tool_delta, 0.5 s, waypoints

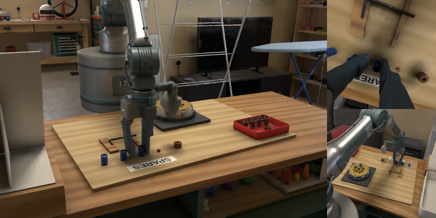R -50 400 841, 0 100 0, 87 0 50, 29. Base. Camera 431, 0 32 95, 100 -1 0

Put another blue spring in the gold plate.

R500500500500500500471 B500500500
